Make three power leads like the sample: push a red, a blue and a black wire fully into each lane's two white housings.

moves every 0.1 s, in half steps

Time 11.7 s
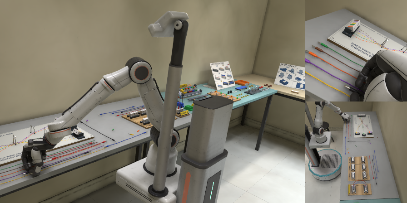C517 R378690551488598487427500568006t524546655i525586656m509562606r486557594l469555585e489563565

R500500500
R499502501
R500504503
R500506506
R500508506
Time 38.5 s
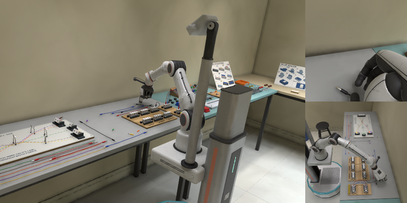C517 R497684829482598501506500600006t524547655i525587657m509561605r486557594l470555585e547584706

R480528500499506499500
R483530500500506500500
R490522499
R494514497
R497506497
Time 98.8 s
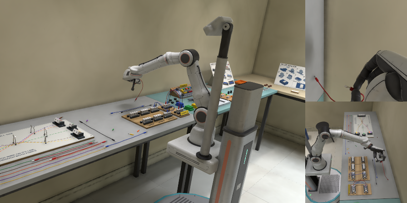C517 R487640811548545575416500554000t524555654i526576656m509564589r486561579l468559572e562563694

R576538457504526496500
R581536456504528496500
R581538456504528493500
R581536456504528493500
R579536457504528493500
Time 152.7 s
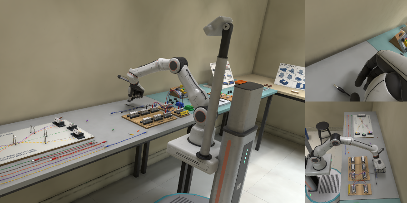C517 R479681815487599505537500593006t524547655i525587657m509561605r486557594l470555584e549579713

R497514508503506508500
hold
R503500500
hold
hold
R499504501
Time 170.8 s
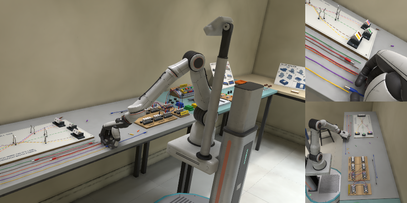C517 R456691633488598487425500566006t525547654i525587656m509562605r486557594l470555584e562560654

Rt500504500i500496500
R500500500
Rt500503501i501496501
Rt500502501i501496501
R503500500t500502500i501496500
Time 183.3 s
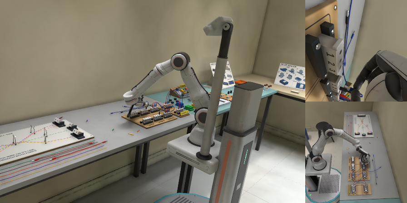C517 R507669774575536555441500581000t525554655i526576657m510565588r485561579l468559572e549568687

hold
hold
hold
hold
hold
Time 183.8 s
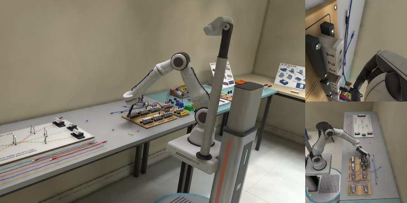C517 R507669774575536555441500581000t525554655i526576657m510565588r485561579l468559572e549568687

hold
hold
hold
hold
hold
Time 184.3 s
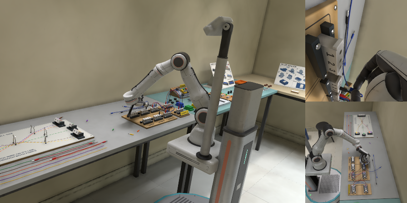C517 R507669774575536555441500581000t525554655i526576657m510565588r485561579l468559572e549568687

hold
R504506499
R506514497
R506512497
R504506499
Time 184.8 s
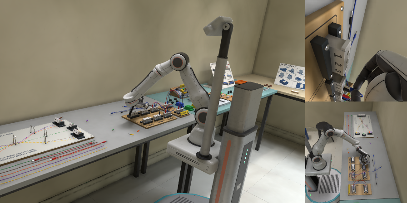C517 R508671773575536555441500581000t525554655i526576657m510565588r485561579l468559572e548569687

R503506500
R503506500
hold
hold
hold
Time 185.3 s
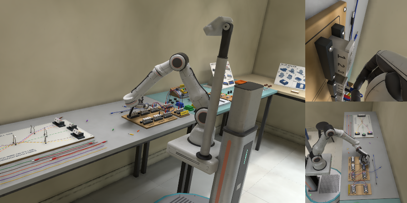C517 R508672773575536555441500581000t525554655i526576657m510565588r485561579l468559572e547569687

R500502497t501509495i502492495m500499501l501500501
R497506494t501511494i502490494
R499510496t501512494i502489494
R501512496t503514493i503487492
R501512496t504516492i503485491
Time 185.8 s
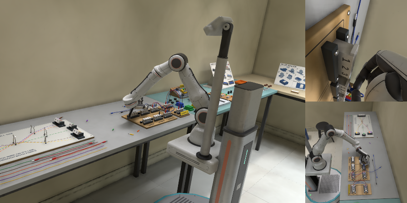C517 R507674773575536555441499581000t524555655i529577657m510564589r485561580l469559572e546570687

Rt504518490i503482489
R504508496t505520488i501479486
R506508497t505522487i502477484
R506508497t506523486i505476483
R504512499i505477484
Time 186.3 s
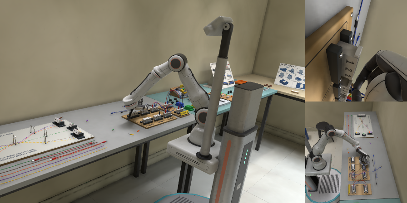C517 R507675772575536555441499581000t523556654i526576657m510564589r485561580l469559572e545571688

R504514499
R504516496
hold
Rt505523487
hold
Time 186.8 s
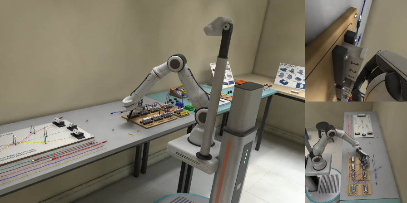C517 R507677772575536555441499581000t523556654i526577658m510564589r485561580l469559572e544571688

hold
hold
R504504499
R503500500
R503496500
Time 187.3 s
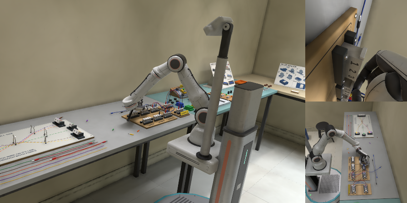C517 R507677772575536555441499581000t523556655i526576658m510564589r485561580l469559572e544572688

R501494501
hold
hold
R503498500
hold
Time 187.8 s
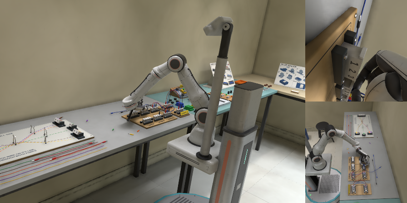C517 R507676772575536555441500581000t523556655i526576657m510564589r485561580l469559572e544571688

hold
hold
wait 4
Rt504522487i505478485
Rt502511494i502489493
R501496499t500499500i501500500r501500500l499500500
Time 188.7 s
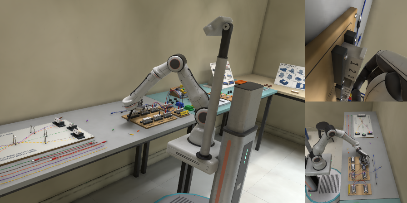C517 R507677772575536555441500581000t523556655i526576657m510564589r485561580l469559572e544571688

R500494500i500501500
Rt500498500i500502500
R503498500t500498500i500503500
Rt500496500i500504500r499500500l501500500
Rt500491500i499509500m500499507r499498505l502498505
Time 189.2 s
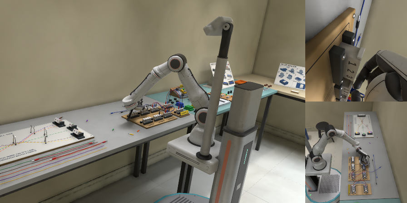C517 R507676772575536555441500581000t524553655i527580657m510564589r486561580l468559572e544571688

Rt500494500m500499508l501499505
Ri499505499m499499508r500497509l501498505
Rt501500500m499500508r500499506l502497505
Rm499500508r500501505l502497505
Rm500499505r500500503
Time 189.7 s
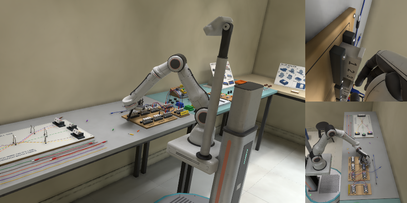C517 R507676772575536555441500581007t524547655i525587657m509562602r486559590l470555581e544571688

R501498499m500500503r500500503l500500503
R499496496
R493492493r500499502l500501502
R487488490m500500501
R482478484r500499501
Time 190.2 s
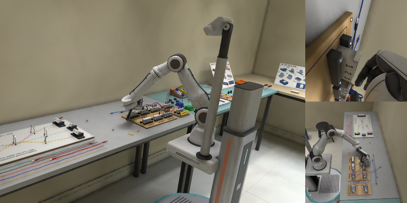C517 R505675771575536555441500581006t524547655i525587657m509562605r486558593l469555584e544571687

R477468480
R475464486499502504500
R475468494494506508500
R476478510492510514500
R480492525487514521500
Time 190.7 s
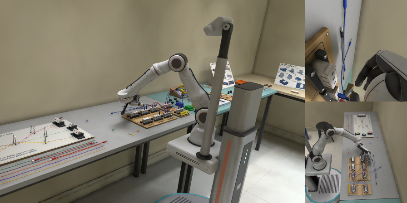C517 R498668769575542551444499583006t524547655i525587657m509561605r486557594l469555584e545570685

R483502534483516525500
R485502538483516528500
R485502538484516530500
R485500538484516530500
R485500538487516530500
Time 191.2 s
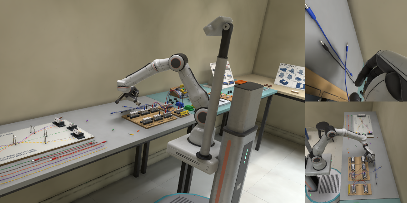C517 R492670777568567531458500591006t524547655i525587657m509561605r486557594l469555584e546571692

R485500538490516530500
R486500537492516531500
R486498537492518534500
R486498537492518534500
R485500538493516533500
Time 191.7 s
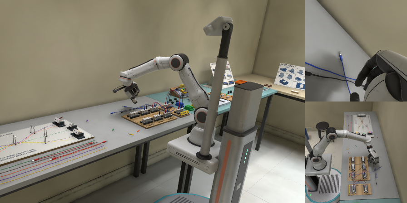C517 R487672787550586514474499597006t524547655i525587657m509561605r486557594l469556584e548572698

R486502537493516533500
R489500537493516533500
R489500537494516534500
R487502535496516533500
R489504534496518533500
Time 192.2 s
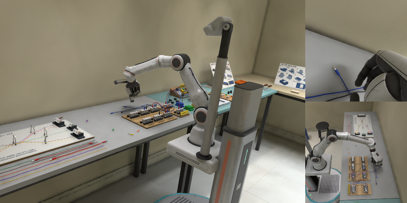C517 R481673796523597503490500599006t524547655i525587657m509561605r486557594l469556584e551573703

R490506533499518533500
R492512528501516533500
R493520521501516533500
R494526520501516533500
R496530518501516530500
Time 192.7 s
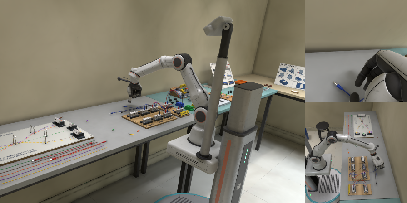C517 R477678804494600500506500600006t524547655i525587657m509561605r486557594l469556584e554572707

R497526514501512521500
R499520510501508513500
R499510504501504507500
hold
hold
